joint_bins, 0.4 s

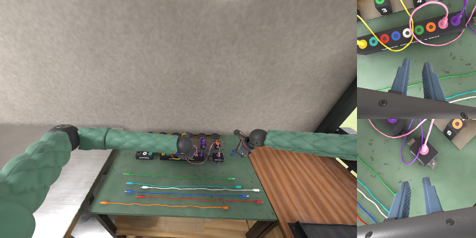R joints 87 64 -113 114 73 -42 -3, 715 -315 164, 30 31 -90, 83 -54 10, 21. L joints 72 30 -97 115 39 -80 65, 695 -17 162, 48 -3 -88, -41 -89 -19, 21. Torso joints 882. Base. Camera 151 -1 813, 81 3 -58, 3 -100 0

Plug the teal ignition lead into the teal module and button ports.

145 107 113 139 115 52 127 48 150 136 111 130 188 101 47 48 128 128 128 128
